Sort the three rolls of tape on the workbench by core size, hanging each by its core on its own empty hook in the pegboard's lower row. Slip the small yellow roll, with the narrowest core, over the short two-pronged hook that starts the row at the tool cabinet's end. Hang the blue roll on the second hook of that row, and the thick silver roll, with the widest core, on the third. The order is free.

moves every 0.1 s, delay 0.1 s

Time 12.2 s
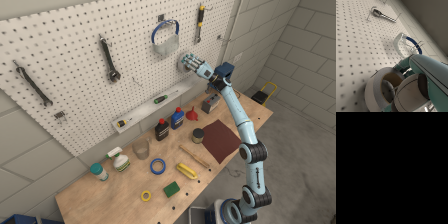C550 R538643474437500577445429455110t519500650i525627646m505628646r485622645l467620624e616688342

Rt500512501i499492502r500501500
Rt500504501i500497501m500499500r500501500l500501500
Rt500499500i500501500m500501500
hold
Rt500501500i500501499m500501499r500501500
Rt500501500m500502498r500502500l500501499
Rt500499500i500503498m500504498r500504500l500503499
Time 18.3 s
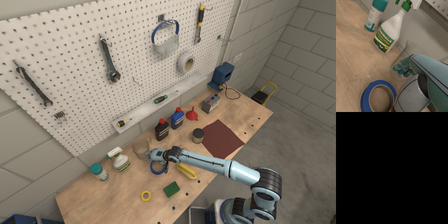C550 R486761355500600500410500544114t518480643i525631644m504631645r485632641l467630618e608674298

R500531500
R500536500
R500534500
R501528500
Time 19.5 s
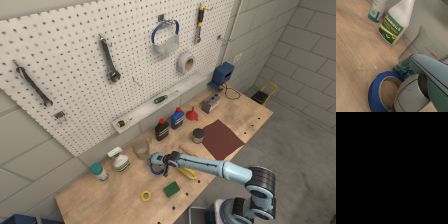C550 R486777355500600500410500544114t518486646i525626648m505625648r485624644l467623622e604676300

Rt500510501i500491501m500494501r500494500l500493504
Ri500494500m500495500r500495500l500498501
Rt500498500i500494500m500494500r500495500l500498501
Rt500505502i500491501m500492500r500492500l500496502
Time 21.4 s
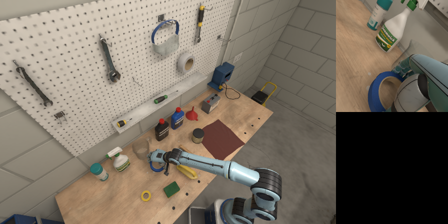C550 R486759355499600509408496538104t519492648i525613649m504615649r485611644l467608629e611673296

R502433504514491502500
R502435506515490502500
R503435506517490503500
R504438508518489503500
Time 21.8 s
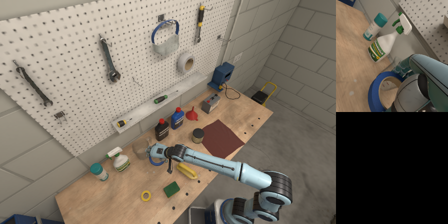C550 R486736358495597525404488526104t519492648i525613649m504615649r485611644l467608629e618671293

R504441508519489503500t498518503i499490501m501493500r501497501
R503445510519488502500
R504445509519488503500
R504447510519488503500r501498500
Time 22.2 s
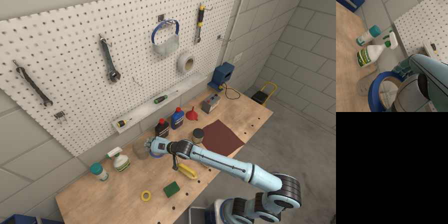C550 R487713362486587548402480507104t518492648i525613649m505615649r485611645l467608629e624671290

R505446510519489503500
R504447511519489503500
R504448511519489503500
R503448512520488503500
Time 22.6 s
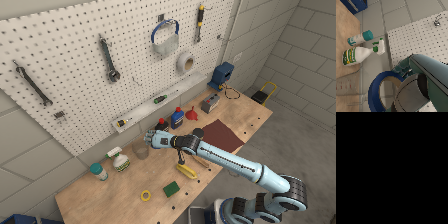C550 R488693367475573564403478488104t518492648i525614649m505615649r485611645l467608629e628670288

R502448513520488503500
R501449515519488503500
R500450517519489503500
R499451518519488503500
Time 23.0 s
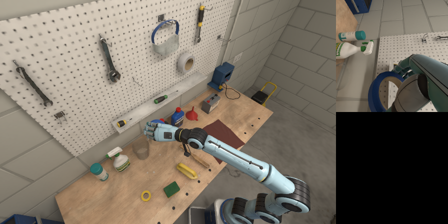C550 R488677371464558573407479471104t518492648i525614649m505615649r485611645l467608629e629670288

R497451520520488503500
R496452521520488503500
R494452523520489503500t500518503i499489501
R494453524520489503500
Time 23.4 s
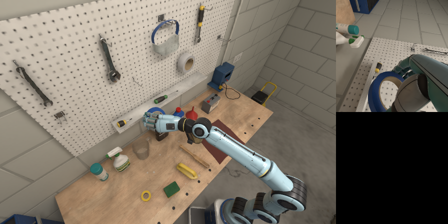C550 R487659379452539579413485454104t518492648i525613649m505615649r485611645l467608629e625670290

R492455525519489503500
R492458524518489503500
R492462522516490503500
R494470518513492502500
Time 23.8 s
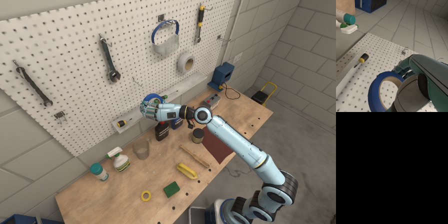C550 R484642387440520578420495440104t518492648i525613649m505615649r485611645l467608629e617671298

R496479512509495502500
R498488507506497501500
R499495503
hold
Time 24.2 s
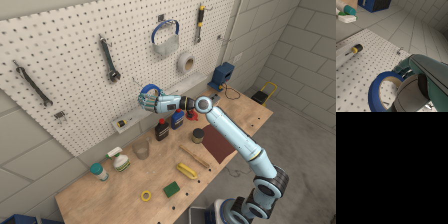C550 R482635391435511575424500435104t518492648i525613649m505615649r485611645l467608629e613672302

hold
R494500506
R488500513
R480501522
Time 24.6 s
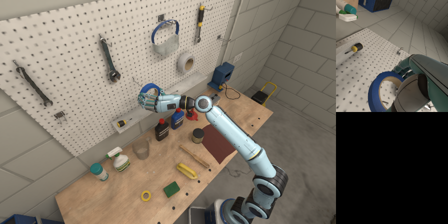C550 R480635393435510575424501435104t518492648i525613649m505615649r485611645l467608629e611672303

R476501527500500501500
R473501530
R472502530501500501500
R475504528
